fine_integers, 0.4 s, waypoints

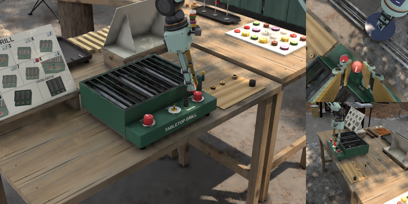R 697 115 196, -21 -16 -96, -58 81 -1, 35. Base. Camera -402 1243 1043, 66 -55 -51, -65 -76 -2
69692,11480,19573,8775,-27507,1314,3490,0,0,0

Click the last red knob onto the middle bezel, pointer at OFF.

71152,17418,19008,3683,-27375,548,2579,4,6,-1
